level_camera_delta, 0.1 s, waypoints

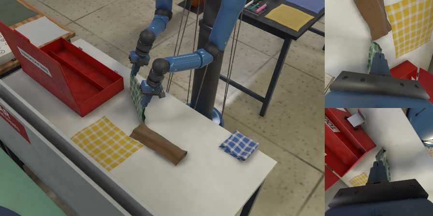R -119 1171 1375, -32 94 -10, 90 34 27, 2. L -55 1169 1151, -32 94 -9, -91 -33 -26, 2. Base. Camera 1305, 2 72 69, 100 -3 0

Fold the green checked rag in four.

R523514507501500497498 L524514507501499498498 B500499500
